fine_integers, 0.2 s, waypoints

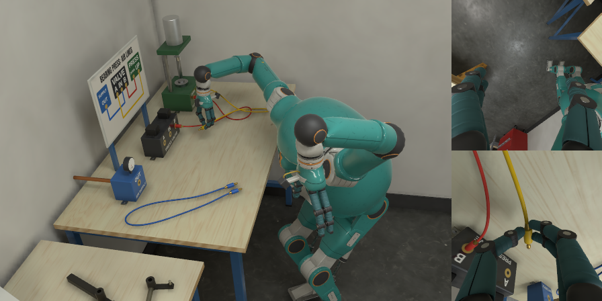R 329 -452 911, 8 3 -100, -36 93 0, 7, tips 0 -11 144, 12 11 146, -12 14 146. L 346 516 1185, 0 0 -100, 0 -100 0, 126, tips 0 75 145, 12 -74 147, -12 -74 147. Base. Camera 781 1301 1989, -24 -79 -56, -93 35 -10
32941,-45232,91099,-5558,30043,292,668,0,-1111,14386,1152,1099,14625,-1151,1433,14591,34566,51553,118548,-31411,-2,-2,12610,0,7514,14544,1152,-7408,14653,-1151,-7408,14653,0,0,0

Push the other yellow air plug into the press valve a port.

35443,-43512,91699,-922,30521,88,0,0,1286,13014,1151,-992,13638,-1152,-546,13706,34586,51568,118533,-31416,-4,-6,12610,0,7514,14544,1151,-7408,14653,-1152,-7408,14653,-10,-5,0
